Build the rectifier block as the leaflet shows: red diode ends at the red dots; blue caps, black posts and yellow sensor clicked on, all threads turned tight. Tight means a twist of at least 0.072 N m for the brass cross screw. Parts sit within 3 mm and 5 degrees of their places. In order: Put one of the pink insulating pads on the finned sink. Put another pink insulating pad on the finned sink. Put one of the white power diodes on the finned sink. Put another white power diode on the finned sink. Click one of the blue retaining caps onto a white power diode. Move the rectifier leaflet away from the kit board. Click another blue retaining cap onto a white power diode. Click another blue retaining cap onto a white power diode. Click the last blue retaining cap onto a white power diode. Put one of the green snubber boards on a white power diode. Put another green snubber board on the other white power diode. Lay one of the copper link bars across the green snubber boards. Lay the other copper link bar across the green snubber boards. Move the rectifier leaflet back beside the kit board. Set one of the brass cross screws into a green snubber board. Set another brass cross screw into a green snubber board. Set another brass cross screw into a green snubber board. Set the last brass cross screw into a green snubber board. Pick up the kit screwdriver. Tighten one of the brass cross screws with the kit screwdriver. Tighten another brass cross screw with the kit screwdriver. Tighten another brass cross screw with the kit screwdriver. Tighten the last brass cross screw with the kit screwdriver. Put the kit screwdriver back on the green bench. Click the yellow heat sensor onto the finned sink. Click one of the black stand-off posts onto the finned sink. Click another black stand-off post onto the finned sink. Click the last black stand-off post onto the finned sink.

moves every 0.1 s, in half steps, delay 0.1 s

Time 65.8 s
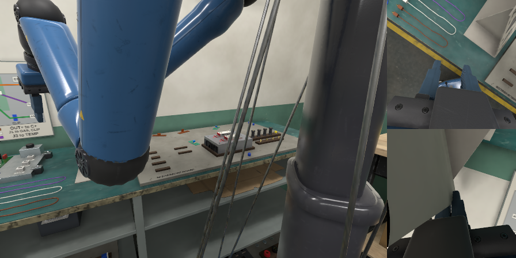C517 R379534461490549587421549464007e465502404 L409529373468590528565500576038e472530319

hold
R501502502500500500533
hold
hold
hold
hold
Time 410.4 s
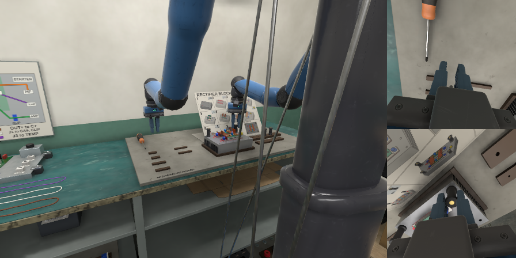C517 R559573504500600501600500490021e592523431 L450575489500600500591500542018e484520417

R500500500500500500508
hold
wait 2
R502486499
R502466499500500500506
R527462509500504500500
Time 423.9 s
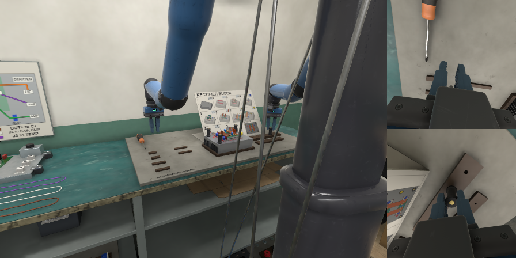C517 R617584526500600500594500465021e613514447 L450575489500600500591500542018e484520417

hold
R502490499
R502474499
R483460484500494500500
R454454455500484500500
R429458430500476500500
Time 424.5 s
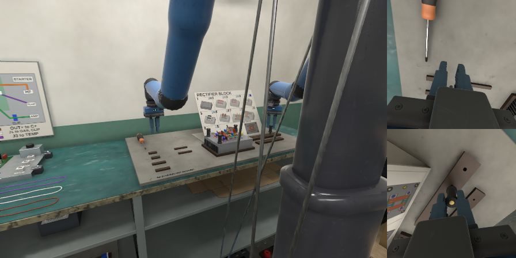C517 R616579525500600500594500467021e613516445 L451575489500600500591500542018e484520417

R415466414500474500500
R410472408498474501500
R408474409498474501500
R409478410498476501500
R409480410498476501500
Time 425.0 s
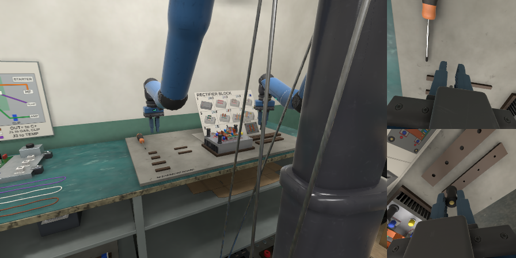C517 R593570503500600501599500490021e605528425 L450575489500600500591500542018e484520417

R415484414500474500500
R424490423503474501500
R441502442501478502500
R466516465496484502500
R484520485496490500500
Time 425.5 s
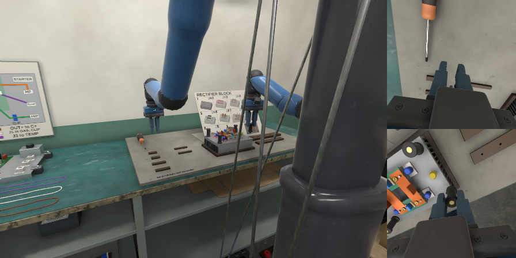C517 R572566482500600502599500512021e602532411 L450575489500600500591500542018e484520417

R496512495
hold
hold
hold
R499502494
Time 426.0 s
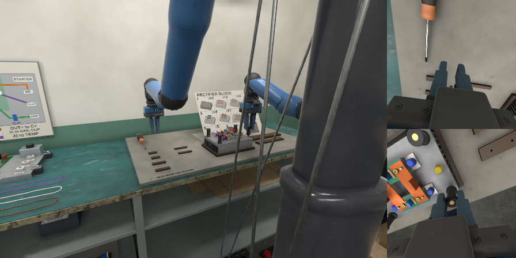C517 R570569481500600500599500517021e601532410 L451575489500600500591500542018e484520417

R500504491
R501504493501500502500
R502504495
R503506496
R501510497
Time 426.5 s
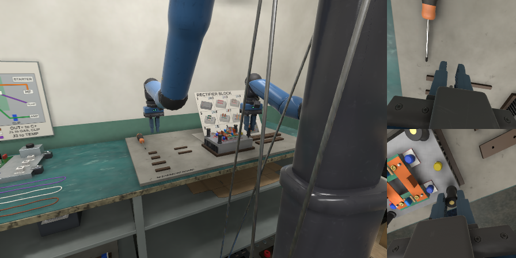C517 R570570479499600501599501517021e602533408 L450575489500600500591500542018e484520417

R499514498
R500518500
R500516500
R500514500
R500518500
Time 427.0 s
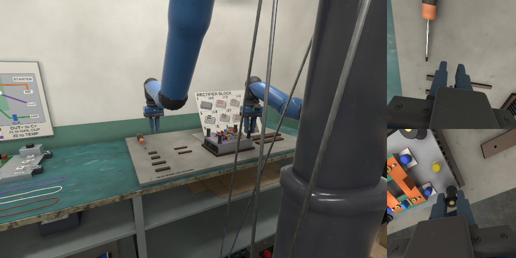C517 R570573478499600501599501517021e603533407 L450575489500600500591500542018e484520417

R500522500
R500522500500500500500
hold
R500516500
R500510500
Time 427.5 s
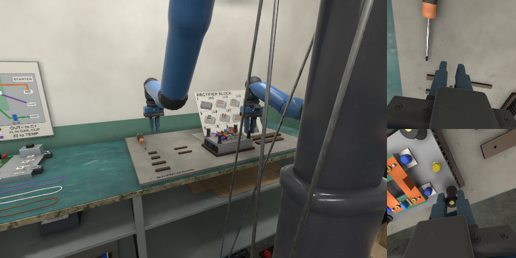C517 R570573478499600502599500516021e603533407 L451574489500600500591500542018e484520417

R500504500
R500498500
R500496500
hold
hold
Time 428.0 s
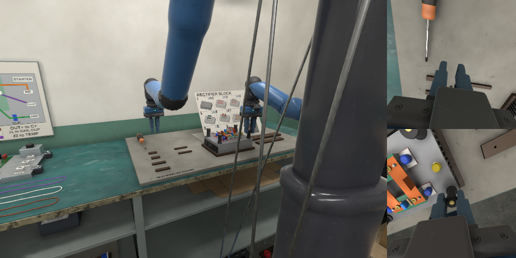C517 R570573478499600501599501517021e603533407 L450575489500600500591500542018e484521417

R500498500
hold
hold
hold
R500500500
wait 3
R500500500500500500510
R500500500500500500508
hold
hold
R500496500
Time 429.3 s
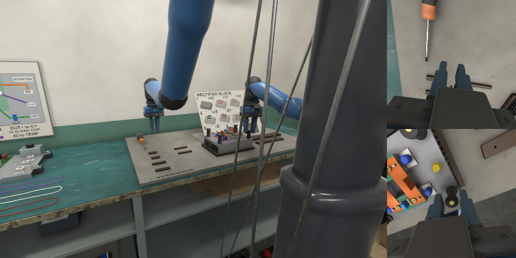C517 R570573479499600501599501517029e603533407 L450575489500600500591500542018e484520417

R500478500
R505458502503500501532
R527444509511500504500
R551436518520500504500
R567436524524500504500
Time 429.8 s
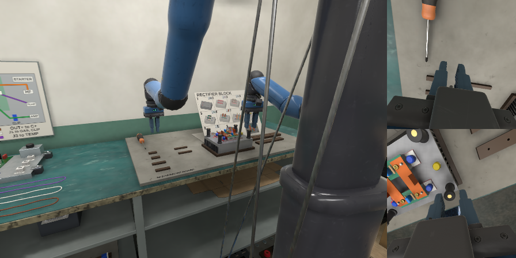C517 R573565480498600505599501517030e603533407 L450575489500600500591500542018e484520417

R573438527523500502500
R568448523518500500500
R556458520513500500500
R541468516512500501500
R527476511509502500500
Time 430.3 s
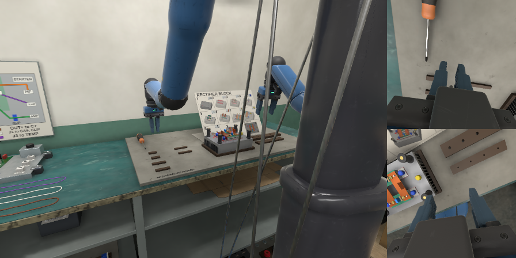C517 R591550486495597523599501517061e607534405 L451575489500600500591500542018e484520417

R513488505506502499500
hold
hold
hold
hold
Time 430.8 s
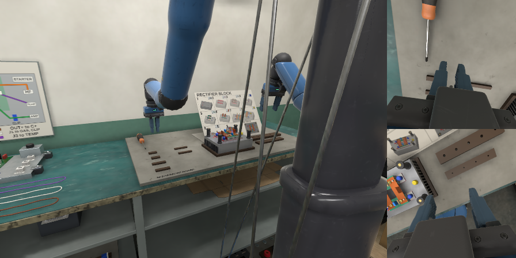C517 R594547487495596528599500516061e608534405 L450575489500600500591500542018e484520417

hold
hold
hold
hold
hold
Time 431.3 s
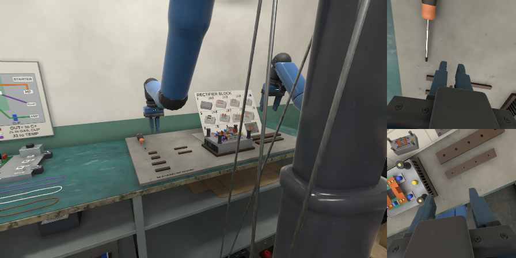C517 R594547487495596528599500516061e608534405 L450575489500600500591500542018e484520417

hold
